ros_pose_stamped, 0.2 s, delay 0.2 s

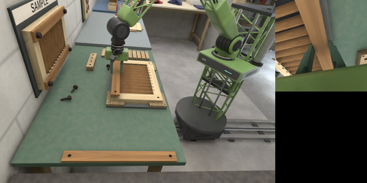R 910 -126 59, 0 -1 -100, 86 -52 0, 39. Base. Camera 1335 584 564, -51 -61 -60, -81 57 11
pose: {position: {x: 0.9104, y: -0.1260, z: 0.0594}, orientation: {x: 0.870, y: 0.492, z: -0.002, w: 0.002}}
gripper: {position: 0.0391}
base: {forward: 0.0000, left: 0.0000, turn_left: 0.000}

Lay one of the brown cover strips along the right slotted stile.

pose: {position: {x: 0.9101, y: -0.1270, z: 0.0454}, orientation: {x: 0.873, y: 0.489, z: 0.001, w: -0.001}}
gripper: {position: 0.0000}
